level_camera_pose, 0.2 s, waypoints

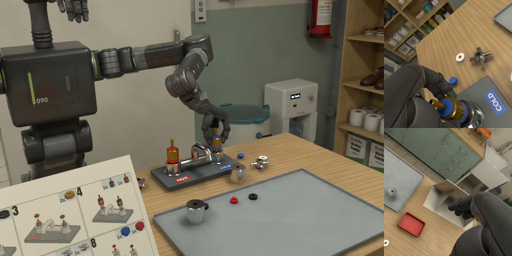R -283 62 1001, 0 100 0, 47 0 -88, 96, tips 15 -12 123, 21 106 124, 4 106 125, -13 107 122, -28 104 102. L 57 461 1147, 0 100 0, -88 0 -48, 26, tips 13 -26 124, 25 -67 125, 6 -68 124, -10 -40 59, -21 -40 54. Camera 1402, -1 34 94, 100 4 0
R429515500500600500547500412096t500500500i500500500m500500500r500500500l500500500 L514615537500600500412500452026t500500500i500500500m500500500r500500500l500500500

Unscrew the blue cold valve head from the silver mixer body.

R429515500500600499547500411096 L515615537500600500404500473031t501503500i500497500m500498500r500500501l501500501
